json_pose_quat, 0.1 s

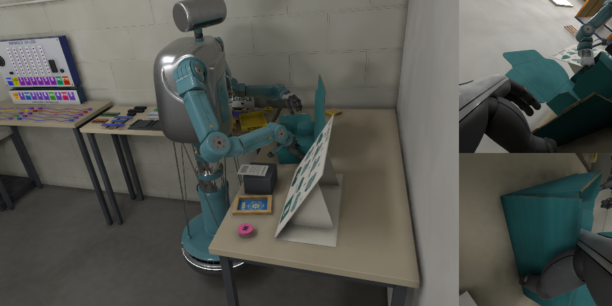R 488 -161 23, 70 -11 -71, -6 98 -21, 4, tips 21 37 123, 21 56 124, 5 55 124. L 449 240 74, 36 -64 -68, -34 59 -73, 51, tips 15 -14 124, 21 -80 126, 4 -80 125. Base. Camera 462 -1526 811, -19 86 -47, 98 16 -12
{"right": {"position": [0.488, -0.161, 0.023], "rotation": [0.373, -0.067, 0.921, -0.087], "gripper": 0.004, "thumb": [0.021, 0.037, 0.123], "index": [0.021, 0.056, 0.124], "middle": [0.005, 0.055, 0.124]}, "left": {"position": [0.449, 0.240, 0.074], "rotation": [0.100, -0.236, 0.886, -0.386], "gripper": 0.051, "thumb": [0.015, -0.014, 0.124], "index": [0.021, -0.080, 0.126], "middle": [0.004, -0.080, 0.125]}, "base": [0.000, 0.000, 0.000]}

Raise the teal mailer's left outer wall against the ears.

{"right": {"position": [0.490, -0.164, 0.007], "rotation": [0.402, -0.064, 0.908, -0.097], "gripper": 0.000, "thumb": [0.018, 0.057, 0.115], "index": [0.020, 0.045, 0.120], "middle": [0.004, 0.052, 0.122]}, "left": {"position": [0.455, 0.210, 0.062], "rotation": [0.089, -0.201, 0.889, -0.402], "gripper": 0.082, "thumb": [0.015, 0.004, 0.124], "index": [0.021, -0.097, 0.126], "middle": [0.004, -0.097, 0.125]}}
